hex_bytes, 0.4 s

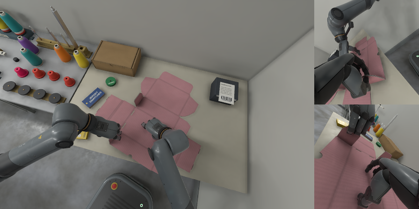R 10 680 137, 1 100 1, -64 0 77, 44, tips 17 6 120, 27 87 121, 6 44 75, -13 40 67. L -163 636 116, 1 100 7, -99 0 17, 0, tips 16 -36 107, 24 -50 109, 6 -44 72, -13 -41 64. Base. Camera 695, 5 92 39, 100 -5 0

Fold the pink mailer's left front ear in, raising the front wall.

8008008008008008008CF8008008007FF7F47FC8008008008008008005B77267E380087B806FFF8027F48067FF8157FD8007FE7CD7FF7FF7CD800800803
